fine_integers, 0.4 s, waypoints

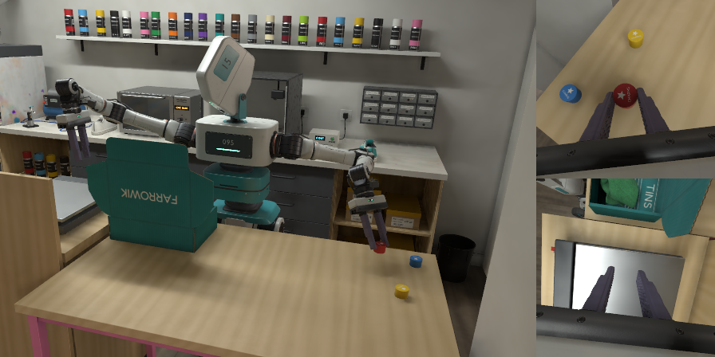R 416 -488 282, 0 14 -99, 100 2 0, 40. L 359 634 82, 45 39 -80, 65 -76 0, 40. Base. Camera 1747 619 747, -91 -25 -32, -28 96 4
41614,-48825,28225,-21201,-21721,-1511,4023,35926,63448,8218,-26217,-9699,-8676,4045,0,0,0

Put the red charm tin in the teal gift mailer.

41615,-48827,28219,-21200,-21720,-1516,4023,43331,50330,12908,-28265,-5500,-9292,3687,-14,6,-1
